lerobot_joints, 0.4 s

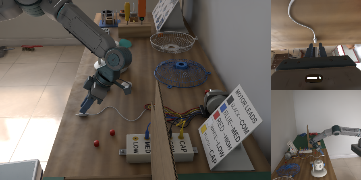R joints -7 74 -46 65 -147 -90 -30, 563 -154 38, -57 5 -82, -10 -100 1, 20. Torso joints 542. Camera 628 -920 589, 13 83 -54, 99 -15 -1
{"j1.pos": -7.4, "j2.pos": 73.7, "j3.pos": -46.0, "j4.pos": 65.5, "j5.pos": -147.3, "j6.pos": -90.0, "j7.pos": -30.4, "grip.pos": 19, "t1.pos": 541.7}

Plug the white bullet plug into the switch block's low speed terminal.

{"j1.pos": -7.0, "j2.pos": 75.9, "j3.pos": -45.3, "j4.pos": 64.5, "j5.pos": -146.5, "j6.pos": -88.6, "j7.pos": -30.0, "grip.pos": 19, "t1.pos": 541.7}
